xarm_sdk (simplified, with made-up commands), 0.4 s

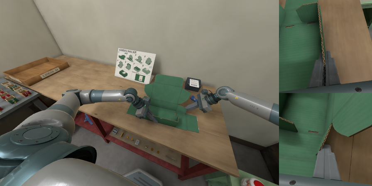R 650 -75 33, -7 57 -82, 99 15 2, 0. L 478 86 22, 11 -65 -75, -99 -16 -1, 3. Base. Head 26 43. Camera 127 36 595, 65 33 -68, 44 -90 0
right.set_servo_cartesian([650.4, -74.6, 32.6, 178.9, -35.2, 99.3])
right.set_gripper_position(0)
left.set_servo_cartesian([478.3, 86.2, 21.8, -179.0, -41.1, -81.5])
left.set_gripper_position(17)
base.move(0.0, 0.0, 0.0)
head.move(26.4, 43.0)

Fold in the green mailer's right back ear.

right.set_servo_cartesian([593.5, -46.6, 30.6, 179.7, -41.9, 79.0])
left.set_servo_cartesian([477.9, 86.2, 9.2, -179.7, -41.1, -81.0])
left.set_gripper_position(0)
